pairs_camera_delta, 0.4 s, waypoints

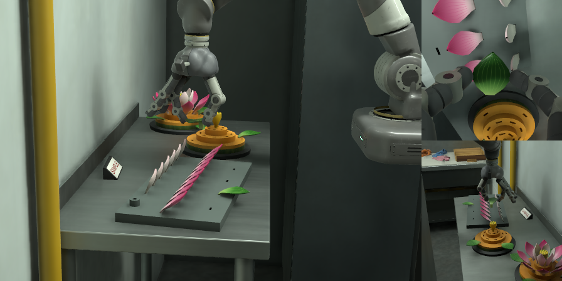R -41 -62 1774, -3 97 22, -89 -13 44, 44, tips 0 -35 175, 30 112 168, 0 32 178, -30 111 167. Base. Camera 527, 2 -97 -25

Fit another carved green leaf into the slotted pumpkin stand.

position x=-24 y=-7 z=+103 rotation rx=-0.6 ry=+30.3 rz=+8.3 grip=-15 thumb thumb_x=+0 thumb_y=+2 thumb_z=+0 index index_x=+0 index_y=+4 index_z=-3 middle middle_x=+0 middle_y=-4 middle_z=-1 ring ring_x=+0 ring_y=+0 ring_z=+0 | base forward=+0 left=+0 turn_left=+0.0
